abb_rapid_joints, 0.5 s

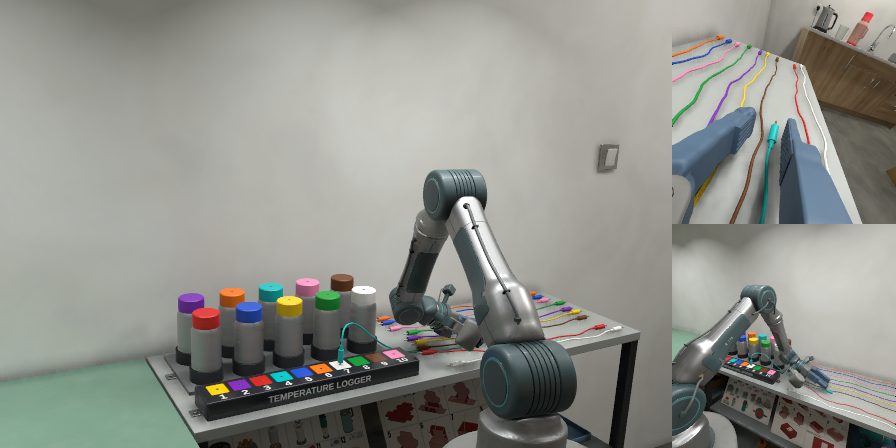R joints 25 44 107 -83 68 -34, 430 -439 41, -32 -87 -38, -95 32 5, 36. Torso joints 18. Base. Camera -544 979 691, 72 -66 -22, -67 -74 3
MoveAbsJ [25.0,44.3,107.2,-83.3,68.4,-33.7], vmax, fine, tool0;
g_MoveTo 35.9;
Set_torso [18.4];
Set_base [0.0,0.0,0.0];

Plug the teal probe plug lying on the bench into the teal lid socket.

MoveAbsJ [26.8,46.3,106.6,-85.8,67.2,-32.5], vmax, fine, tool0;
g_MoveTo 20.9;
